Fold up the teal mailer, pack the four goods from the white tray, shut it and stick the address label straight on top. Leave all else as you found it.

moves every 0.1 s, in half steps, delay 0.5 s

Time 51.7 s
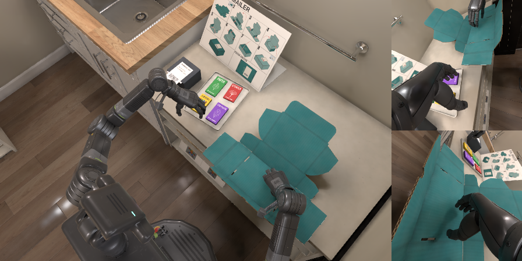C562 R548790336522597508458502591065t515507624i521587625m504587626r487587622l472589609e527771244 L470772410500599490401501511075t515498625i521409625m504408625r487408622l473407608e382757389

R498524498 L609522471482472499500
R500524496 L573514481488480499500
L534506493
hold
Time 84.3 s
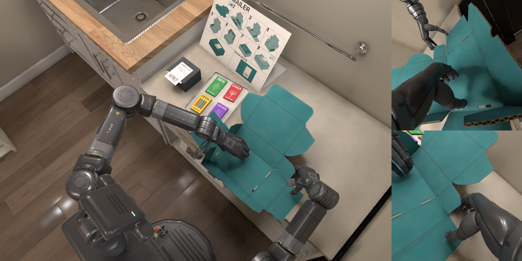C562 R566791341473596501526507596076t515502625i521593625m504592625r487592622l473590609e529764260 L511792375512597522414499550064t515493625i521415626m505413625r488413622l473413610e415721398

R440484541495508486500
R442498544491508472500i501500500
R446510548488510464500 Li503491500
R456520548486514465500e485500529 Li503490499
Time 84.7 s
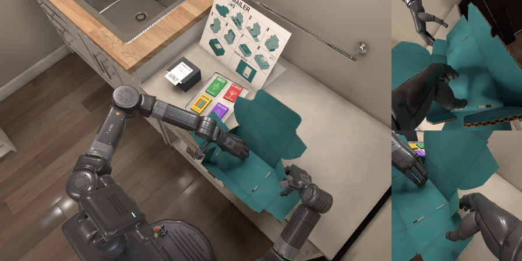C562 R555782339466594503527507596076t515502625i520592625m504592625r487592622l473590609e527768256 L511792375512597522413499550064t515493625i521415626m505413625r488413622l473413610e415721398

R468526547487522469500i501502499e493492526
R478532543489526474500e501484524 L498518498
R488534537493530484500e501486520
R495530526498528494500i500502500e495494518 Li502491500
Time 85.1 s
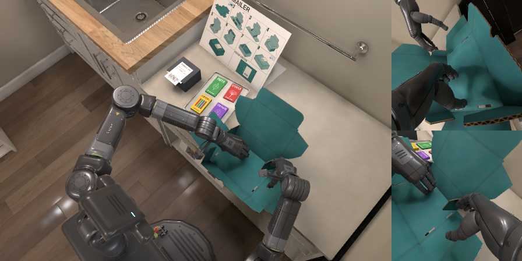C562 R543780348479598500534507594075t515502625i521590626m504592625r487592622l473590609e523770261 L511792375512597522413499550064t515493625i521414626m505413625r488413622l473413610e415721398

R501518514500520498500
R504502504502506502500
R522466491504482510500i500501500
R545426482509466518500
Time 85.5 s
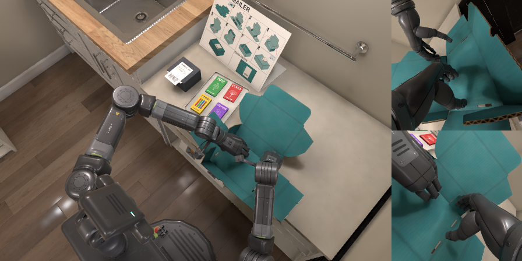C562 R539786355495600494548508588075t515502625i522591625m504592625r487592622l473590609e523769265 L511793375512597522413499550065t515493625i521413625m505413625r488413622l473413610e415721398

R570406487513472521500
R574418495513486521500
R550450500509498516500
R524476499i500499500
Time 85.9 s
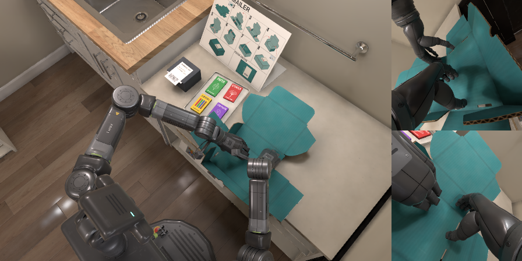C562 R539787358494600495554507584076t515502625i521592625m504592625r487592622l473590609e523767267 L511793375512597522413499550065t515493625i521413625m505413625r488413622l473412610e415721398

Li502490500
R502498498500500500500
hold
hold
